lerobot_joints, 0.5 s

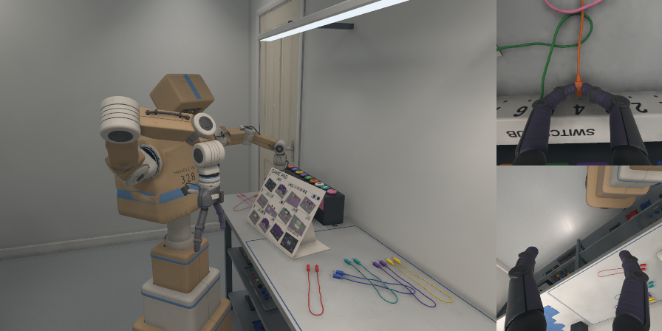R joints 145 42 -130 118 -72 33 68, 338 -319 270, 0 0 -100, 0 100 0, 126, tips 0 -74 146, 0 74 147. L joints 28 87 -46 77 -71 2 29, 237 633 31, -1 -1 -100, -64 77 0, 4, tips 0 10 144, 0 -10 145. Torso joints 513. Base. Camera 777 -1081 699, -38 89 -25, 92 39 0
{"right_j1.pos": 144.7, "right_j2.pos": 41.8, "right_j3.pos": -130.3, "right_j4.pos": 118.2, "right_j5.pos": -71.8, "right_j6.pos": 32.8, "right_j7.pos": 67.9, "right_grip.pos": 100, "right_thumb_x.pos": 0.0, "right_thumb_y.pos": -74.4, "right_thumb_z.pos": 146.1, "right_index_x.pos": 0.0, "right_index_y.pos": 73.7, "right_index_z.pos": 146.7, "left_j1.pos": 27.9, "left_j2.pos": 86.7, "left_j3.pos": -46.0, "left_j4.pos": 77.4, "left_j5.pos": -71.0, "left_j6.pos": 1.6, "left_j7.pos": 29.3, "left_grip.pos": 3, "left_thumb_x.pos": 0.0, "left_thumb_y.pos": 9.9, "left_thumb_z.pos": 144.2, "left_index_x.pos": 0.0, "left_index_y.pos": -10.4, "left_index_z.pos": 145.3, "t1.pos": 513.2, "forward.pos": 0.0, "left.pos": 0.0, "turn_left.pos": 0.0}

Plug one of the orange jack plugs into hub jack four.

{"right_j1.pos": 144.4, "right_j2.pos": 41.5, "right_j3.pos": -130.3, "right_j4.pos": 117.8, "right_j5.pos": -71.7, "right_j6.pos": 32.8, "right_j7.pos": 67.7, "right_grip.pos": 100, "right_thumb_x.pos": 0.0, "right_thumb_y.pos": -74.4, "right_thumb_z.pos": 146.1, "right_index_x.pos": 0.0, "right_index_y.pos": 73.6, "right_index_z.pos": 146.8, "left_j1.pos": 32.3, "left_j2.pos": 82.6, "left_j3.pos": -44.6, "left_j4.pos": 69.7, "left_j5.pos": -75.7, "left_j6.pos": -1.3, "left_j7.pos": 23.9, "left_grip.pos": 0, "left_thumb_x.pos": 0.0, "left_thumb_y.pos": -20.0, "left_thumb_z.pos": 125.1, "left_index_x.pos": 0.0, "left_index_y.pos": 32.7, "left_index_z.pos": 112.3, "t1.pos": 513.2, "forward.pos": -0.1, "left.pos": 0.1, "turn_left.pos": 0.0}
